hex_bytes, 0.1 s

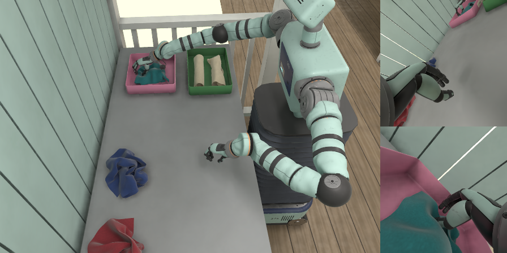R -289 1040 1260, -34 94 -1, -94 -34 -2, 22, tips 13 22 105, 18 57 106, 3 56 105. L 79 964 651, -8 100 3, 91 9 -40, 18, tips 13 -24 104, 18 -54 105, 4 -55 105. Base. Camera 1067, -1 76 65, 100 2 0

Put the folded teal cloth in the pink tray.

7FF7FE7F1800800800BA5800800800800800800800800800800800800800800800C6C800800800800800800800800800800800800
